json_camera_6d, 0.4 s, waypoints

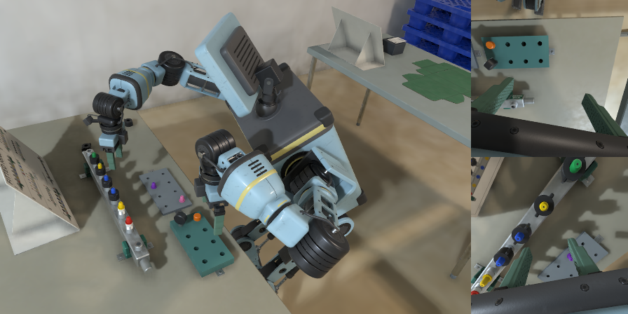R -400 9 1335, -7 80 60, 9 -59 80, 58. L -61 145 1025, -8 80 60, 29 59 -75, 110. Base. Camera 994, 8 -79 -60
{"right": {"position": [-0.400, 0.009, 1.335], "rotation": [-0.993, -0.113, 0.028, 0.090, -0.592, 0.801], "gripper": 0.058}, "left": {"position": [-0.061, 0.145, 1.025], "rotation": [0.953, -0.119, 0.278, 0.293, 0.592, -0.751], "gripper": 0.110}, "base": [0.000, 0.000, 0.000]}

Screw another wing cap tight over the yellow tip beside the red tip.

{"right": {"position": [-0.415, -0.049, 1.429], "rotation": [-0.884, 0.227, -0.409, -0.462, -0.560, 0.688], "gripper": 0.058}, "left": {"position": [-0.061, 0.144, 1.024], "rotation": [0.953, -0.118, 0.279, 0.293, 0.597, -0.747], "gripper": 0.110}, "base": [0.000, 0.000, 0.000]}
